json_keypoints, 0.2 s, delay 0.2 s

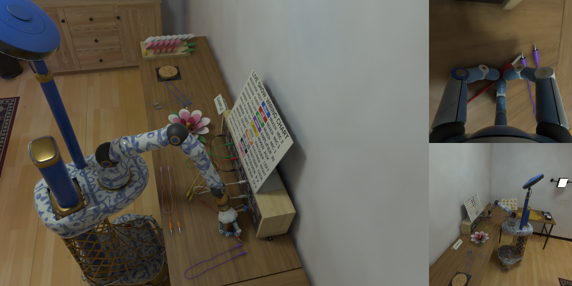R 451 -473 6, 7 -56 -82, -82 -51 27, 8, tips 0 -11 132, 12 7 130, -9 7 132. Base. Camera -65 -997 1430, 38 56 -74, 86 -52 5
{"arm": {"points": [442.1, -405.7, 105.0, 462.3, -466.0, 2.2, 439.3, -480.3, 10.0], "thumb": [0.0, -10.9, 132.4], "index": [12.1, 7.3, 130.3], "middle": [-9.0, 6.7, 132.1]}, "base": [0.0, 0.0, 0.000]}

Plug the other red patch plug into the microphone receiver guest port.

{"arm": {"points": [442.0, -406.8, 127.7, 459.0, -469.4, 26.2, 442.6, -479.5, 31.7], "thumb": [0.0, -6.1, 129.9], "index": [8.1, 4.9, 129.4], "middle": [-3.6, 2.2, 128.8]}}
